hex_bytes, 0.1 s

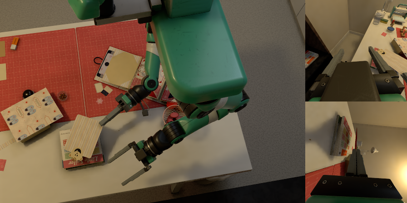R -137 1457 491, -75 16 -64, -12 -99 -11, 0. L -66 1359 281, -77 45 -45, -56 -14 82, 80. Base. Camera 1554, 4 93 37, 100 -4 0

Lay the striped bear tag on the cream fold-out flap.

800800800800800800FFF8008008008008008000007F57F4800
